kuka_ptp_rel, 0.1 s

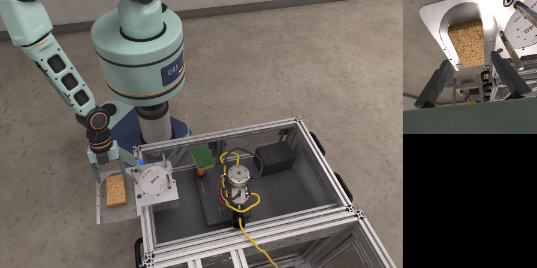R joints 90 64 20 118 18 -17 -57, 218 -458 99, 25 -25 -94, 71 71 0, 73. Torso joints 123. Camera 722 -705 939, -33 53 -78, 85 53 0

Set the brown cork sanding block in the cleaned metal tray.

PTP_REL {A1 0.55, A2 -1.63, A3 0.35, A4 1.31, A5 0.59, A6 0.37, A7 -0.45}
GRIP(79.8)
